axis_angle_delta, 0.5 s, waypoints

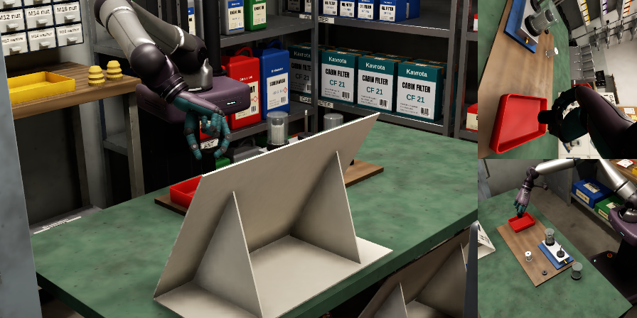R 657 -271 126, 43 -19 -88, 40 92 0, 23, tips 16 26 124, 23 64 125, 6 63 125, -10 43 56, -22 42 51. Base. Camera 1927 -962 629, -81 49 -34, 53 85 -3

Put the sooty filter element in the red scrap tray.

position: -0.1 0.0 -1.9; rotation: 0.25 -0.36 -0.90 1.3; gripper: 0.8; thumb: 0.0 0.9 -0.2; index: 0.0 -0.4 -0.1; middle: 0.0 -0.5 -0.2; ring: 0.0 0.0 0.0; little: 0.1 0.0 0.0
base: 0.0 0.0 0.0
